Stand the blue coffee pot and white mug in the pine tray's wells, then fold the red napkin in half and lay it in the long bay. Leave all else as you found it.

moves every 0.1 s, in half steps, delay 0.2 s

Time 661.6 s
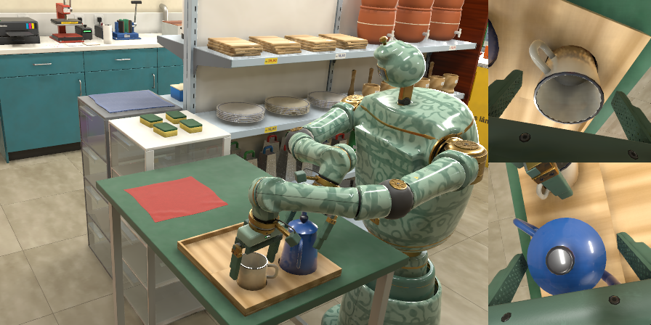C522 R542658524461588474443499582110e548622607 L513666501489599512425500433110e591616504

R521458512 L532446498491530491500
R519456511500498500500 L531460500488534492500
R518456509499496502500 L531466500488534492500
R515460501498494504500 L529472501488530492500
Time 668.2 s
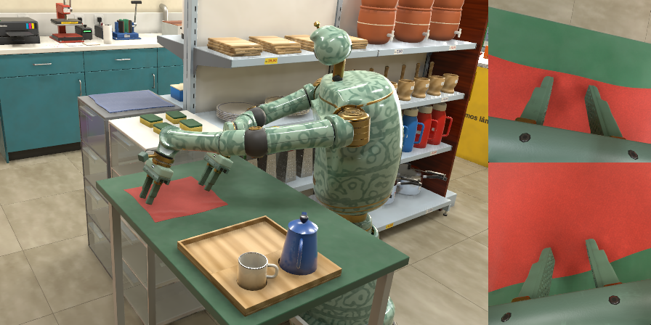C522 R471681637457587476451500587040e516640719 L427680606464590476443500583040e514620595

R500504500 L498502499
R499504497 L498504499
R498504499
R498502499 L501504498
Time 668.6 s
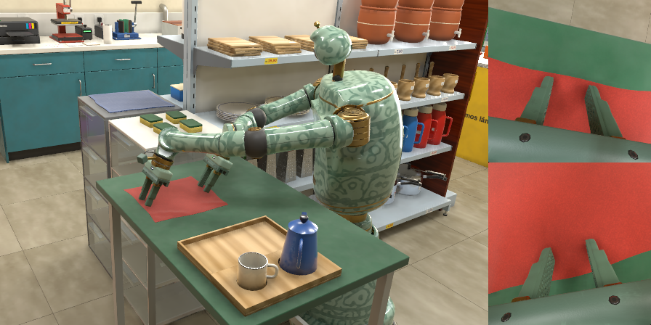C522 R471683637457587476451500587040e516640719 L426681605464590476444500583040e514621596

hold
R500502500
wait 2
R501502503
R502504505
R504504506
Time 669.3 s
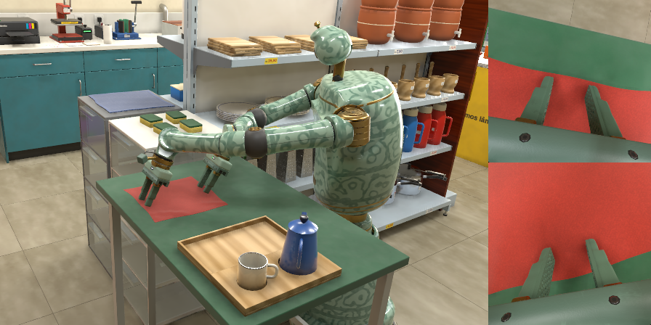C522 R471683637457587476451500587040e517640719 L426682605464590476444499583040e514621596

R503506504
R501506503
R501506503501500498500
hold
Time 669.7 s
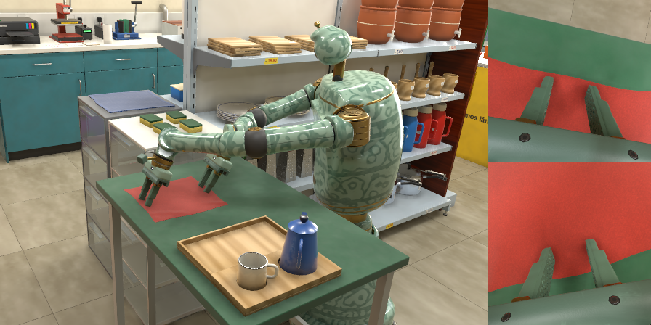C522 R471683638456586476451500587040e516641720 L426682605464590476444499583040e514621596

hold
R501506503501500498490 L501504498500500500490
R501506503501500498490 L501504498500500500490
R502506501499500497490 L501504498500500500490
R502506501499500497490 L501504498498500499490
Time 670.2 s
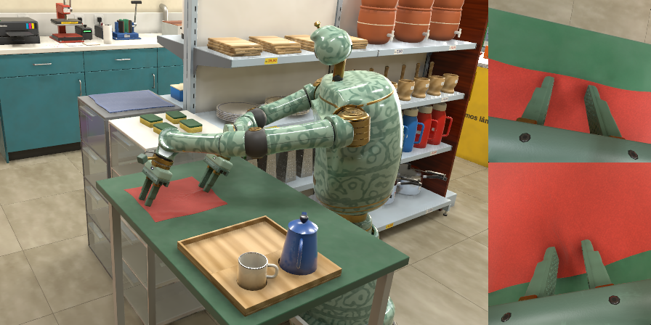C522 R471683638456587476450499587030e516641720 L426682605464590476444499583031e514621596

R503506499499500497495 L500504500498500499490
L500504500500500500494
hold
hold
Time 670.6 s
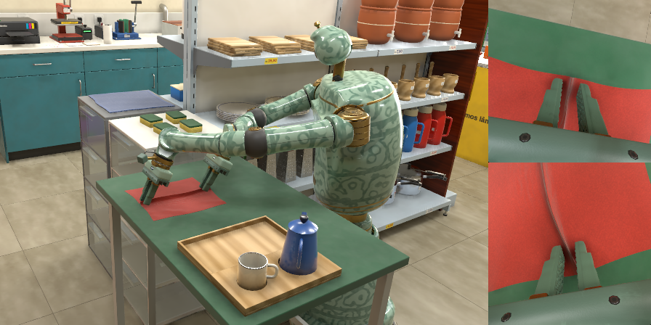C522 R471683638457587475450500587016e516641720 L426681606464590476444500583015e514621596

R502502501 L501502498
R503498499 L501498498
R501494498 L502496496
hold
hold
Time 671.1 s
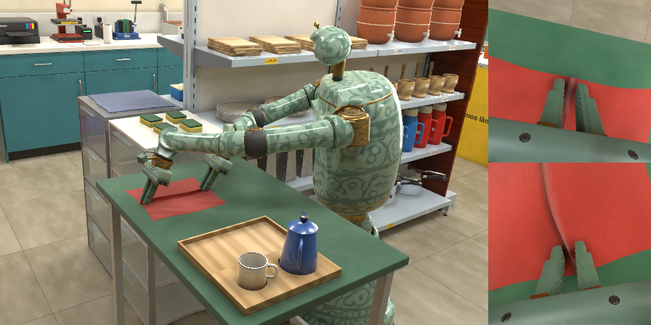C522 R471683638457587475450500587015e516641720 L426681605464590476444500583015e514621596

hold
hold
R502500501
R502500501502500501492 L500500500500500500485
R502500501502500501492
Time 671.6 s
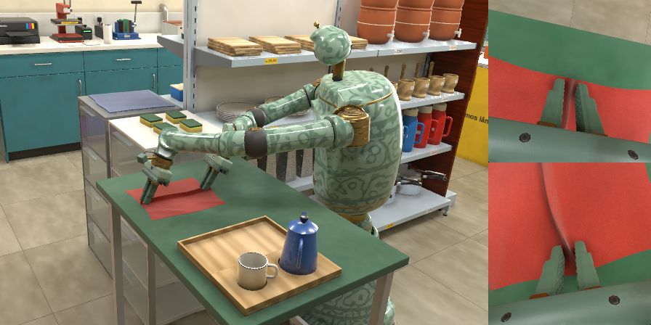C522 R471683638457587475450500587015e516640720 L426681605464590476444500583015e514621595

R500498500500500500493 L502498501
R500498500500500500495 L502498501
hold
R502500501
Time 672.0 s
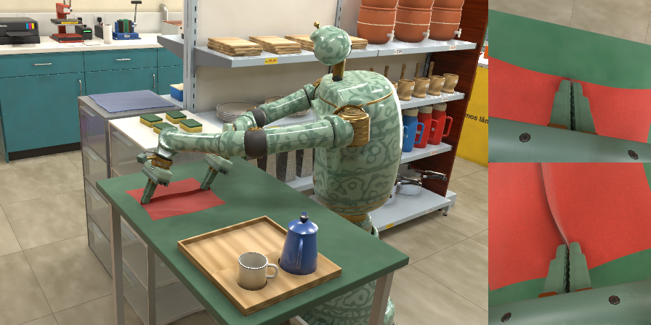C522 R471683638457587476450500587002e516640720 L426681605464590476444500583002e514621595

R502496501 L500496500
R502480501 L502478501
R502458501 L502458501
R504440502 L502438501
R502426501 L502424501
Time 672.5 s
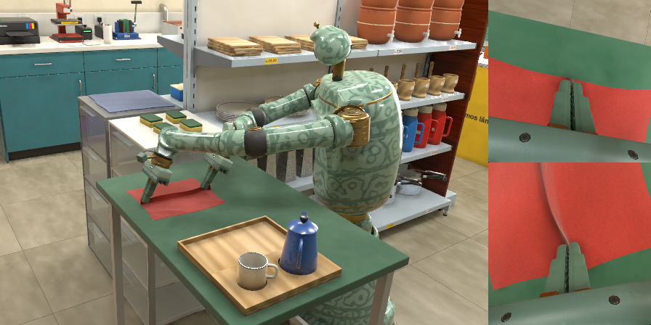C522 R471682638457587476450500587002e516639720 L426681605464590476444500583002e514620595

R502422501 L504420502
R502422501 L504422502
R502422501 L502422501
R504424502 L502422501
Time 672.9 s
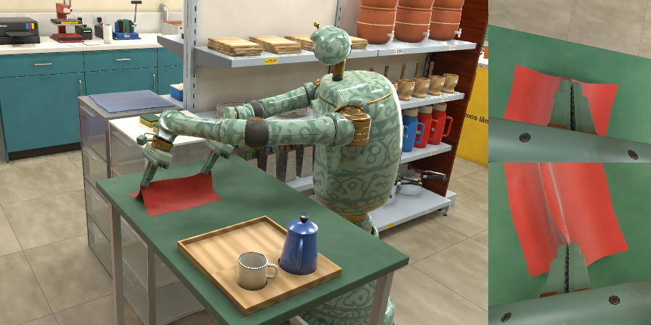C522 R471666638457587476450500587002e514632719 L426664606464590476444500583002e514611593

R503430499500502500500 L501428503
R503440499 L501438503
R502454501 L500454500
R502468501 L500468500
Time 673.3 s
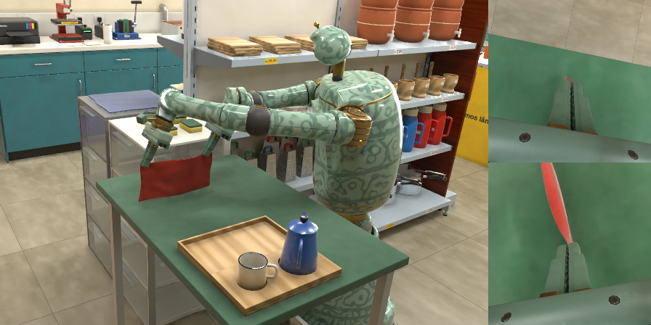C522 R472649638457587476451500587002e512622718 L426648606464590476444500583002e514602594

R502484501 L502484501
L502494501
R500498500
hold
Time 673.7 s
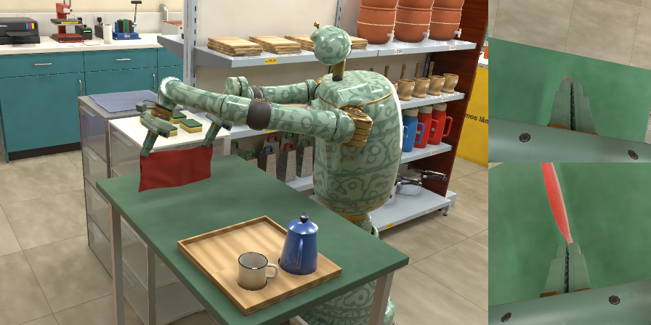C522 R472642638457587476451500587002e511618717 L427640606464590476444500583002e514598595

hold
hold
hold
hold
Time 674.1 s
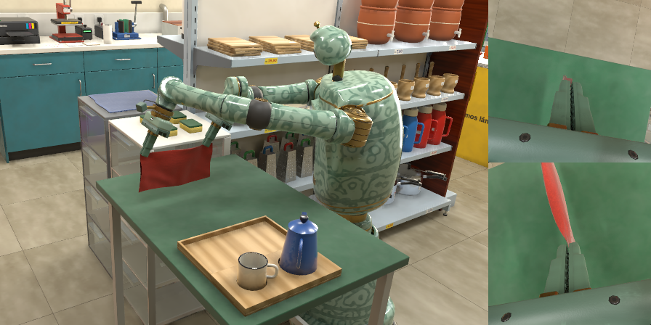C522 R472642638457587476451500587002e511618717 L426640606464590476444500583002e514598595

hold
hold
hold
B500500501
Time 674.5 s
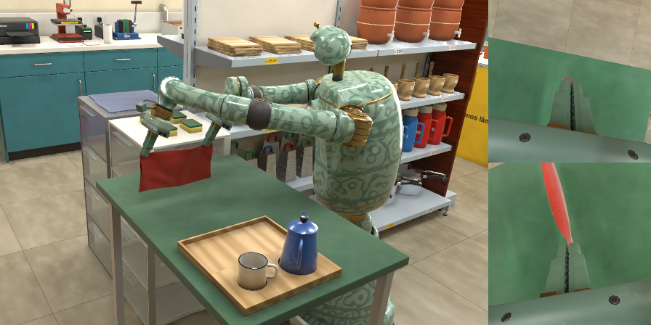C522 R472642638457587476451500587002e511618717 L426640606464590476444500583002e514598595

B497506509
B491515525
B485524541
B480532553
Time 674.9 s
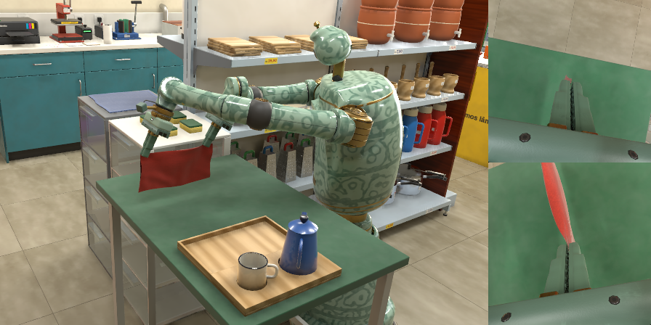C522 R472642638457587476451500587002e511618715 L427640605464590476444500583002e516598593

R504498495501500503500 B477536560
B476538563
B478536561
B480533555
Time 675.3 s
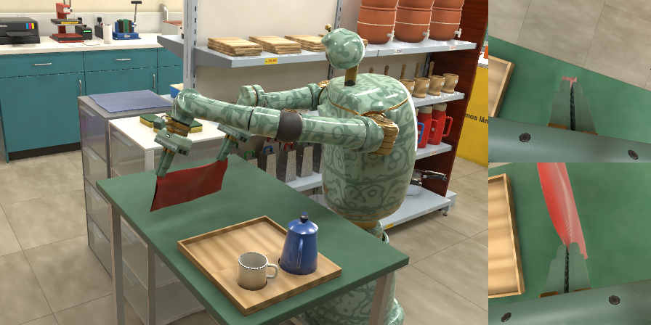C522 R489642602461587469438500578002e515618686 L449640563468590470431500573002e538598566

R501498503 B484525542
B490516527
B496507512
hold
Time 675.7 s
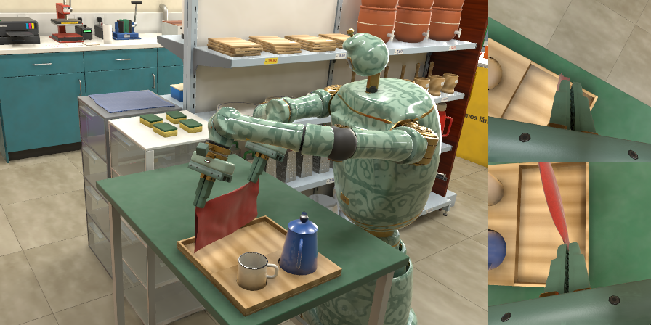C522 R512642568466587464426499567002e524618656 L480640523473590466420499560002e566598541

hold
hold
hold
hold
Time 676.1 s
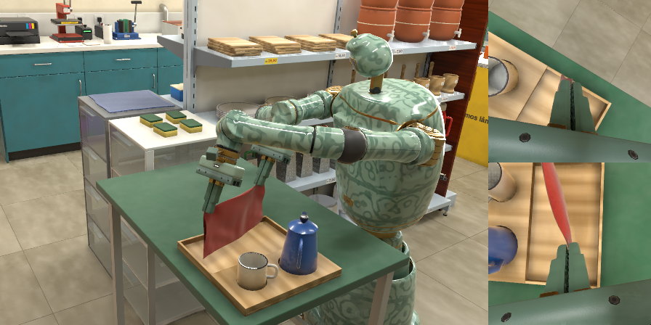C522 R515642565467587463424500565002e525618653 L483640520474590465419500559002e570598539

hold
hold
hold
hold
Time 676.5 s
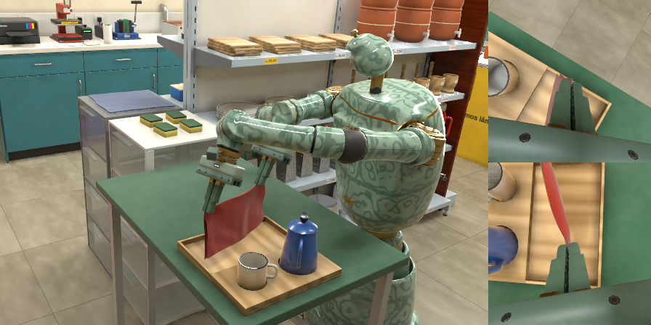C522 R515642565467587463424499565002e525618653 L483640519474590465419500559002e570598539

hold
hold
R519498493493502497500 L503498508500508500500
R537498483488504492500 L506498514498514499500
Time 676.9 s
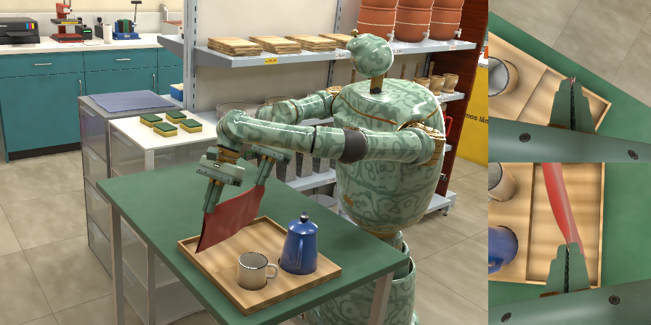C522 R515642565467587463424499565002e525618653 L483640519474590465419500559002e570598539

R555502469485504490500 L514502511497520501500
R565506458483504489500 L521506502497522501500
R562512454485504490500 L528512489498516499500
R552514456489502495500 L527514480501512498500
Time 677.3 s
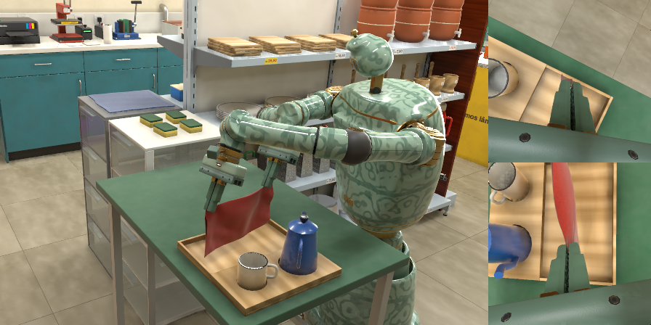C522 R522642561470585457426508567002e527619651 L485640521471590466425501566002e573598535

R542514460493502497500 L526516475501508498500
R533512465 L525514472
R524510474498500499500 L520512476
R518510482 L515510483
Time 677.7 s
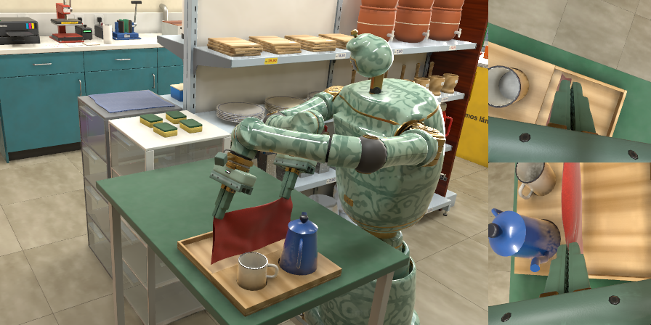C522 R533645551473583451429517568002e532622644 L490644517468590469432501573002e579600527

R504518495 L506518496
R496528509 L495528511
R485540522 L484540523
R477544529501500503500 L479546530499502502500
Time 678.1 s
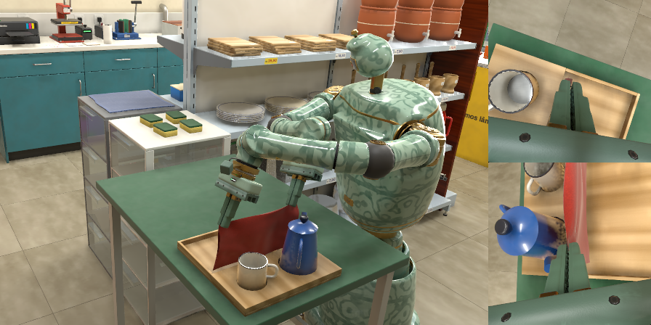C522 R537649546473582450429518568002e535624641 L493647513468590469432501573002e583602523

R476544535 L477544533
R475542537502500501500 L475540537
R473540538504500502500 L474538541
R472540540505500504500 L474540541
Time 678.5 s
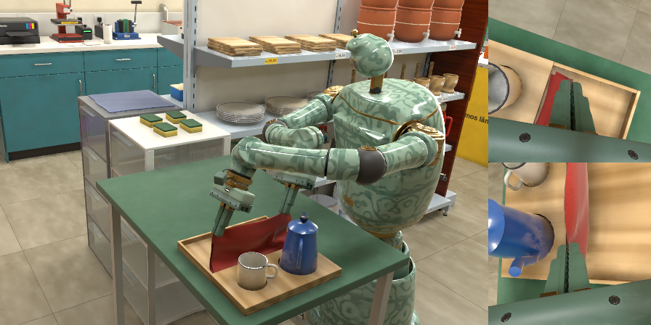C522 R532658552472582450428517568002e531630648 L489657519468589469433501574002e578607527

R475540539 L475540539
R475540539503500504500 L473538538
R473540538 L473538538
R473540538503500504500 L475540539
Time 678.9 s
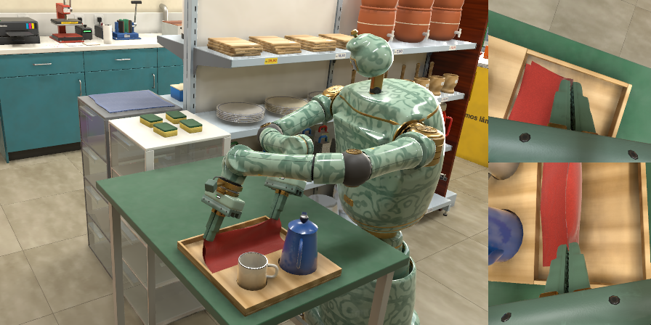C522 R526667561470583452428514568002e528636656 L483666528468589469433501574002e572612534

R477536533 L476536535
R479532530504500502500 L481530531
R485522522 L484520523
R490514515501500503500 L489514517
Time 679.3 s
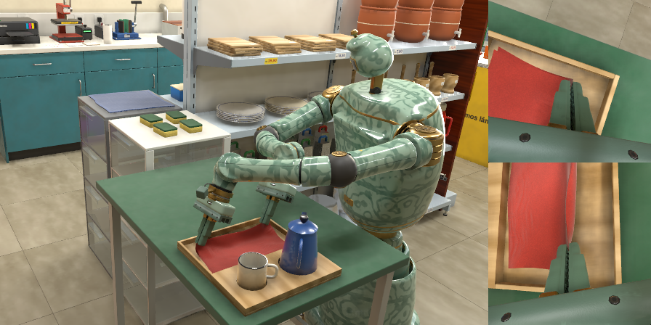C522 R521676569469583454428511568002e525641665 L477675536468589469433501574002e566617543

R496508509 L496506509
hold
R500498500
hold
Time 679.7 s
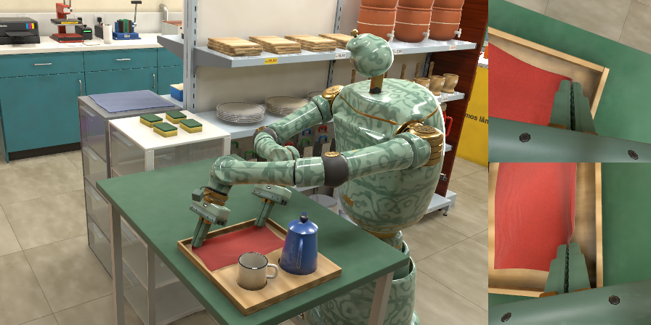C522 R518680573468583455428509568002e525643668 L475678540468589469433501574002e564620548

hold
hold
R503498499 L501498498
R504498497 L502498496
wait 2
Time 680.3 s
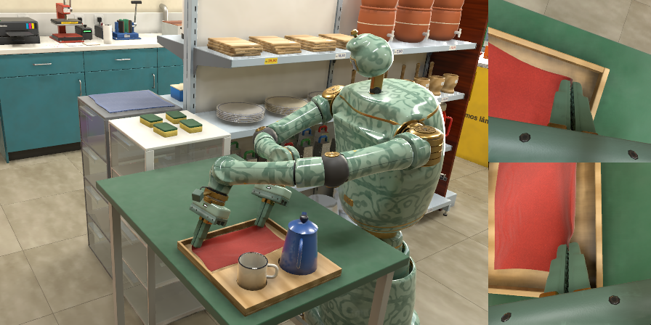C522 R518680572468583455428509568002e525643668 L475678539468589469433501574002e564620548

hold
R500498500500500500524 L502498501500500500524
R500496500 L502496501
hold
R502492501 L502490501
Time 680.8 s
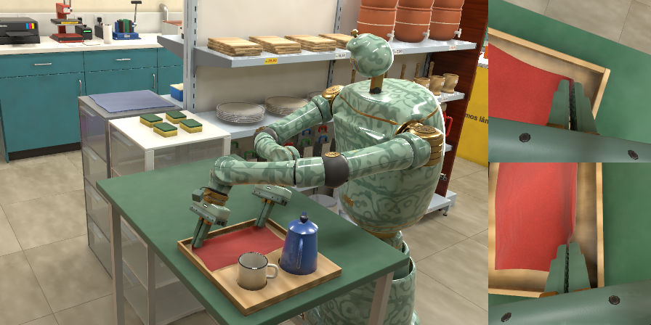C522 R518680572468583455428509568007e525643668 L475678539468589469433501574019e564620548

R502474501 L500472500
R502450501 L500450500
R504426502 L502426501
R502410501 L502410501
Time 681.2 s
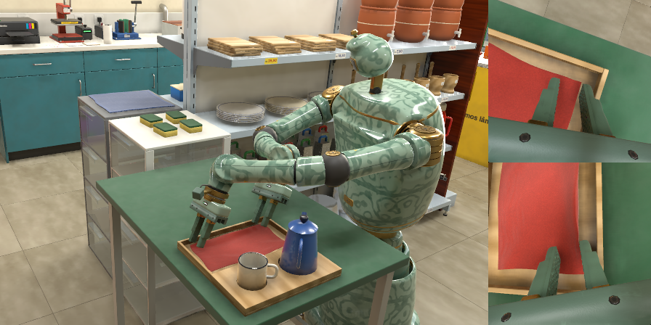C522 R518677572468583455428509569026e524642667 L475676539468589469433501574026e564618547

R502410501 L500408500
R502422501 L500420500
R500440500 L502440501
R500460500 L502460501
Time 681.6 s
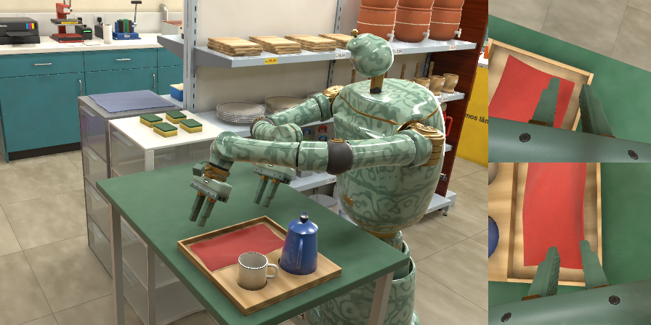C522 R518660572468583454428509568026e522632665 L475658539467589469433501574026e564608546

R500478500 L500478500
hold
hold
hold
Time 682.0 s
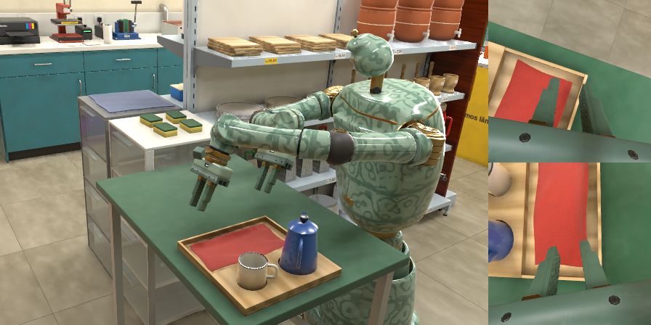C522 R518650572468583455428509568026e521626664 L475648539468589469433501574026e564603547

hold
hold
hold
hold
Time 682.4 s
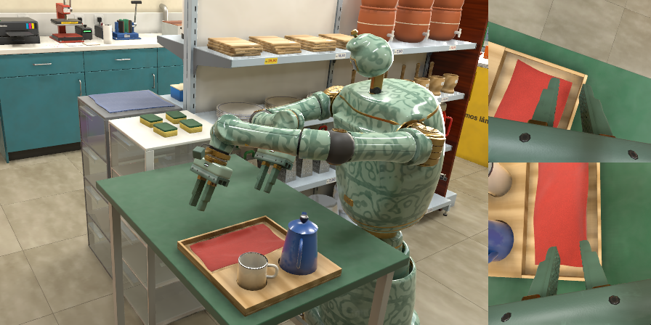C522 R518650572468583455428509568026e521626664 L475648539468589469433501574026e564603547

hold
hold
R502498501
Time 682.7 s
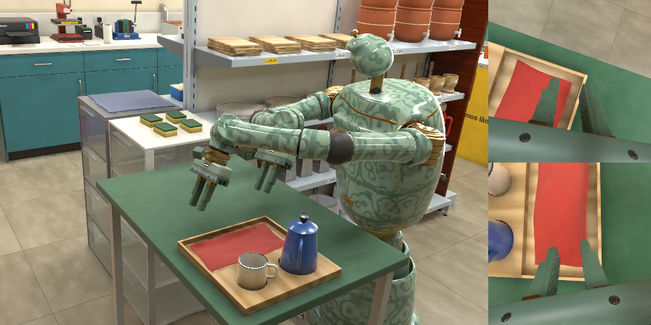C522 R518650572468583455428509568026e521626664 L475648539468589469433501574026e564603547

done
